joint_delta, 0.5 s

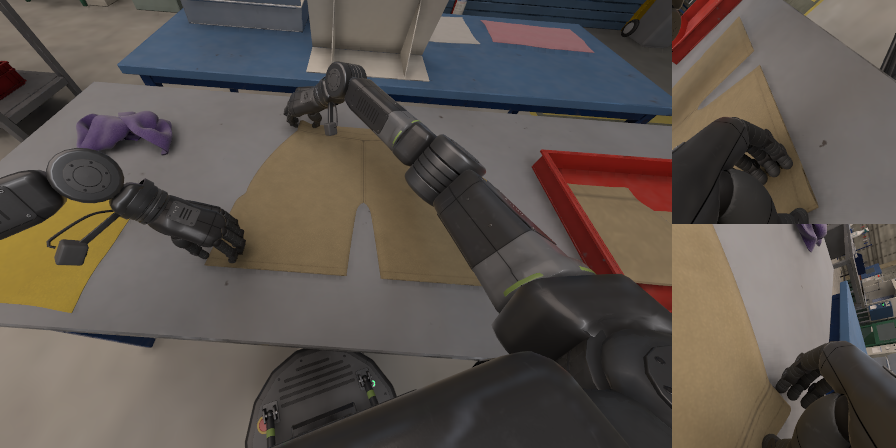R joints 81 15 -55 39 75 -49 -64, 774 -141 16, 46 -13 -88, 39 92 6, 41, tips 13 19 124, 21 75 125, 4 75 125, -13 74 122, -28 76 109. L joints 94 50 -94 108 117 -63 -61, 402 122 16, -1 -1 -100, 34 94 -1, 40, tips 15 -20 124, 21 -75 126, 4 -75 125, -13 -73 122, -28 -75 109. Torso joints 189. Base. Head -17 49. Camera 141 -23 459, 51 -20 -84, -29 -96 5

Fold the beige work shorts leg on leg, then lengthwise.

R497501503500503502496460t505528493i500483497m500490498r500493500l501493500 L502500498504493500505460t501476495i499516498m501511498r500510500l500510500 B500500500 E500500
